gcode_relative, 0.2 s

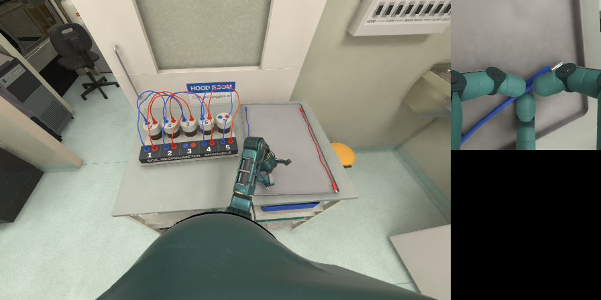R 399 -233 865, -37 -6 -93, -60 78 19, 9, tips 0 -10 136, 15 8 132, -10 6 136. Base. Head -8 54. Camera 100 -10 1570, 58 -8 -81, -14 -99 0

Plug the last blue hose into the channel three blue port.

G91 G1 X-0.4 Y0.0 Z11.3 A0.0 B0.0 C0.0 S0.0
